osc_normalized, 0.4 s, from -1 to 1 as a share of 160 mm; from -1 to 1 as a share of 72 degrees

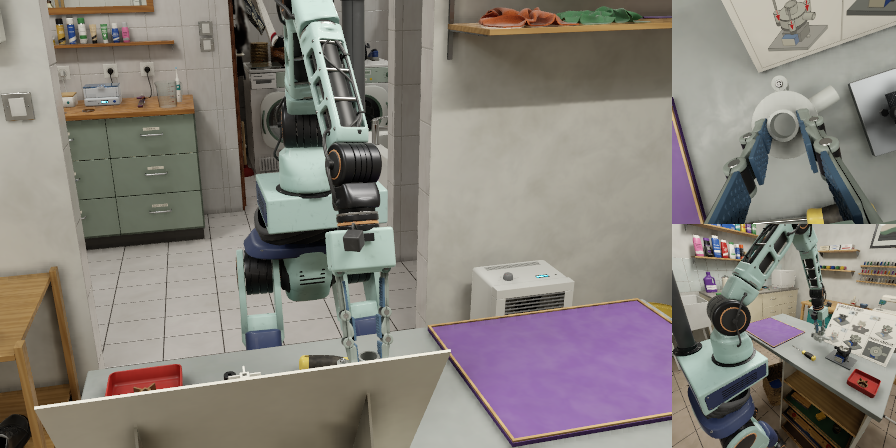R 611 -23 122, 37 -2 -93, -7 -100 0, 31. Base. Camera 1452 -252 636, -92 20 -34, 22 97 -2

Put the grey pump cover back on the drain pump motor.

[-0.070, -0.441, 0.427, -0.002, -0.002, -0.092, 0.73, 0.000, 0.000, 0.000]
